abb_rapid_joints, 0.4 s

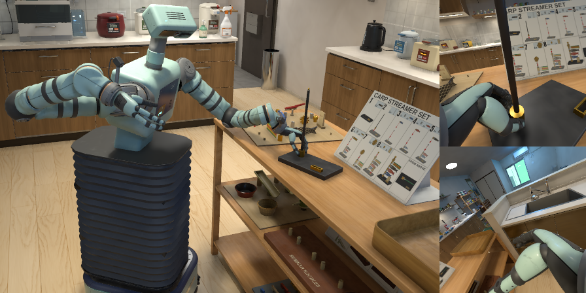R joints -65 53 100 131 128 -56 99, 296 -478 343, 72 57 -39, 53 -82 -21, 81, tips 13 -10 103, 18 89 104, 3 90 105. L joints 50 27 -29 101 36 -103 135, 637 127 39, 44 -40 -80, -67 -74 0, 18, tips 12 -23 104, 20 -55 105, 4 -54 105. Torso joints 167. Base. Camera 748 -1523 732, -24 89 -39, 96 27 3
T_ROB_R: MoveAbsJ [-65.1,52.6,100.3,130.7,127.8,-56.2,99.1], vmax, fine, tool0;
T_ROB_R: g_MoveTo 80.6;
T_ROB_R: Set_thumb [12.6,-10.3,103.3];
T_ROB_R: Set_index [17.8,89.0,104.3];
T_ROB_R: Set_middle [3.4,89.6,105.3];
T_ROB_L: MoveAbsJ [50.3,27.3,-29.4,101.0,35.9,-103.4,135.4], vmax, fine, tool0;
T_ROB_L: g_MoveTo 18.4;
T_ROB_L: Set_thumb [11.6,-23.4,104.3];
T_ROB_L: Set_index [19.5,-54.5,104.9];
T_ROB_L: Set_middle [4.4,-54.4,104.8];
Set_torso [166.6];
Set_base [0.0,0.0,0.0];

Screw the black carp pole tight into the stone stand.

T_ROB_R: MoveAbsJ [-65.1,52.8,100.1,130.6,127.6,-56.0,99.2], vmax, fine, tool0;
T_ROB_L: MoveAbsJ [53.4,24.9,-30.5,95.6,34.4,-101.3,135.0], vmax, fine, tool0;
T_ROB_L: g_MoveTo 0.0;
T_ROB_L: Set_thumb [15.7,-49.5,94.2];
T_ROB_L: Set_index [17.8,-41.5,100.3];
T_ROB_L: Set_middle [4.4,-42.0,99.9];
Set_base [-0.1,0.0,0.0];
